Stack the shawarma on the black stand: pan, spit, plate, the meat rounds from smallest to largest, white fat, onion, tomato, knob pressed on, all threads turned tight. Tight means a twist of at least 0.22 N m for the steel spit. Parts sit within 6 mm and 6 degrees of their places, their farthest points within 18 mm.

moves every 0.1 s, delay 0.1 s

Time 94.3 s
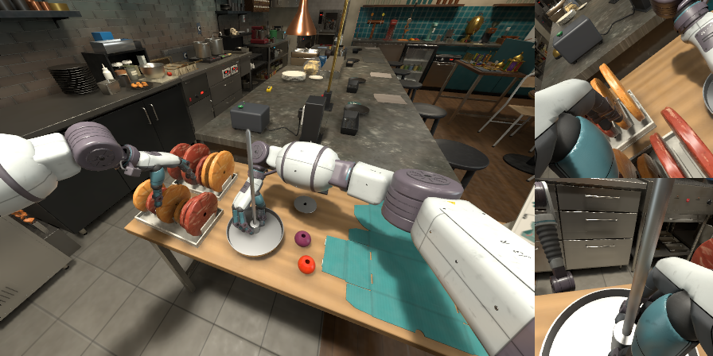C542 R490643347524591467421499438028t522530654i530579655m506579655e581577318 L425612361500600500455500410119t521514652i530370653m506370655e334552255 E506541

Rt500509498i500496498m500496498
Rt501514497i499492497m500494498
R500500501501503499500t501516496i499490497m501493497
R501500501501513499500
R502500502500524500500
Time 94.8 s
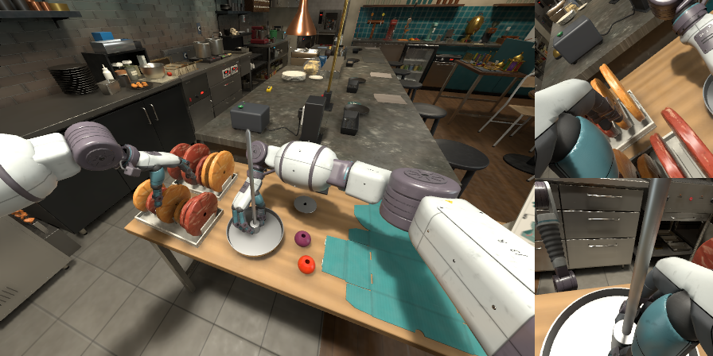C542 R490643347525591468421500439026t522532653i530579654m505579655e581577318 L425612361500600500455500410119t521514652i530370653m506370655e333552255 E506541

R503500502500533500500e544504484
R503500502500539500500m500493498
R503500501500542500500e555500475
R503500501500543501500
R504500501501542501500
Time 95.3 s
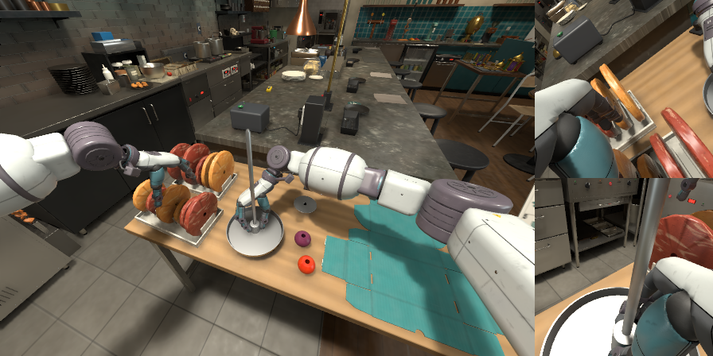C542 R490643348501591459400501499026t521532653i530578654m506579655e607578307 L425612361500600500455500411119t521514652i530370653m506370655e333552255 E506541

R504500500501541501500e545489476
R503500500500536500500e536476484
R503500500500532500500
R502500499500529500500
R502500498500528501500e518508483
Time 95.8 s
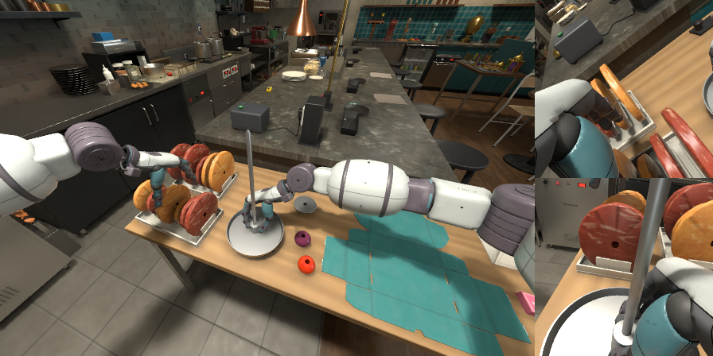C542 R490643348477591467420501560026t522532653i530578654m506578655e624570299 L425612361500600500455500410119t521514652i530370653m506370655e333552255 E506541

R502500498500528501500e515534476
R502500498501529500500e509547473
R501500498501531500500
R501500498500534500500
R501501497500537500500
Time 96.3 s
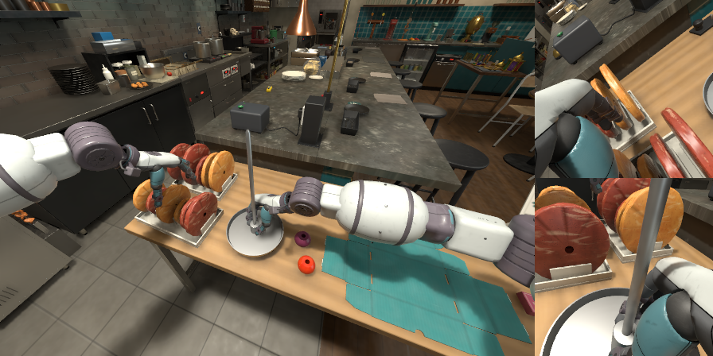C542 R490643348463591484461500592026t521532653i530578654m505579655e627589287 L425612361500600500455500411119t521514652i530370653m506370655e333552255 E506541

R501500497500540499500e480542491
R500500497500542499500
R500500498501542499500e461538504
R500500497501542499500e454535508
R499501497500542499500e449526515
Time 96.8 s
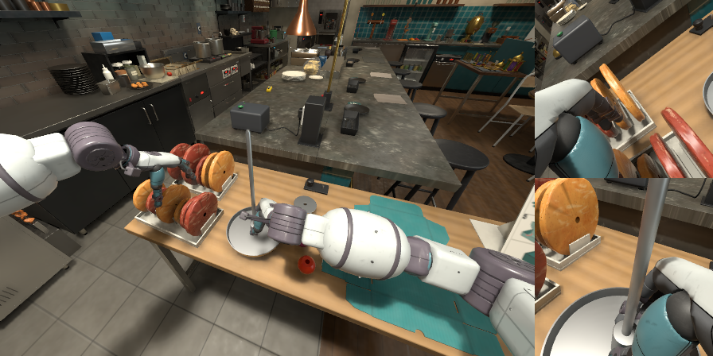C542 R490643348460591509524501597026t521532653i530578654m505578655e617605285 L425612361500600500455500411119t521514652i530370653m506370655e333552255 E506541

R499500498500538499500
R498500498500531499500e455518512
R499500499499519499500
hold
Rt503513498i500493499m501494498
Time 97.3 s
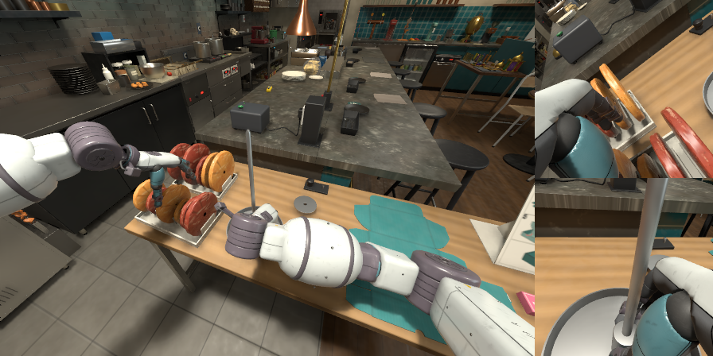C542 R491643348471591530573501568026t521532653i530577654m505578655e596616289 L425612361500600500455500410119t521514652i530370653m506370655e334552255 E506541

R500500500500500499500t503515497i500492498
hold
Rt502511498i500495498m500495498
hold
Rt503513497i499494498
